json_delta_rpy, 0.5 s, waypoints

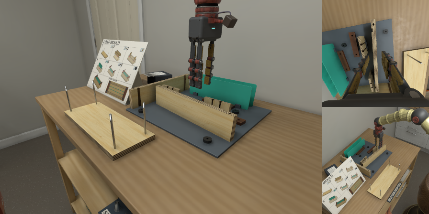R 751 -73 171, 0 0 -100, -100 8 0, 42. Base. Camera 284 -418 325, 59 70 -40, 76 -65 -1

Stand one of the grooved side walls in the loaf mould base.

{"arm": {"position": {"x": 5.9, "y": 50.0, "z": -78.3}, "rotation": {"roll": 0.0, "pitch": 0.0, "yaw": 0.5}}}
